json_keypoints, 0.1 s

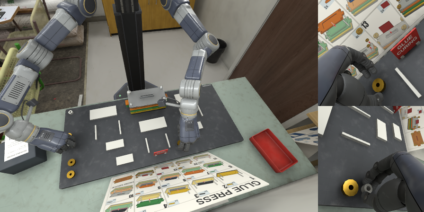R 591 -372 27, 0 0 -100, 35 94 0, 9, tips 16 35 124, 24 60 125, 6 58 125, -10 40 58, -21 39 53. L 698 94 53, 0 0 -100, -98 18 0, 35, tips 15 -22 124, 24 -72 126, 6 -72 126, -10 -40 66, -21 -39 60. Base. Camera 870 -79 654, -51 18 -84, 25 97 5
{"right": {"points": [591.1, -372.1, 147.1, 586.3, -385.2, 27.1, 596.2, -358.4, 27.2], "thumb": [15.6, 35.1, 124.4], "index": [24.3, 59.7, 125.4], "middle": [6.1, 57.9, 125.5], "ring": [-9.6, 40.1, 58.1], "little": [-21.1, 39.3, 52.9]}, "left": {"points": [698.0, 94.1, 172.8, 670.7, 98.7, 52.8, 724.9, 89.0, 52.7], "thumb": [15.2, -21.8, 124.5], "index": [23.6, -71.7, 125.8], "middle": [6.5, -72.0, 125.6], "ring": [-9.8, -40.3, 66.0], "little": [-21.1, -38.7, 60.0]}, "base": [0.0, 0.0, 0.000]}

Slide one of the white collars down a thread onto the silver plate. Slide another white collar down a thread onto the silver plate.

{"right": {"points": [591.4, -370.6, 148.0, 588.1, -379.7, 27.9, 595.0, -360.9, 28.0], "thumb": [16.4, 46.1, 121.1], "index": [23.0, 53.9, 123.6], "middle": [5.9, 52.6, 123.0], "ring": [-9.7, 40.7, 57.1], "little": [-20.6, 39.4, 52.4]}, "left": {"points": [698.0, 94.0, 172.7, 670.7, 98.6, 52.7, 725.1, 89.0, 52.6], "thumb": [15.4, -22.3, 124.4], "ring": [-9.9, -40.2, 66.0], "little": [-20.8, -38.7, 60.0]}}
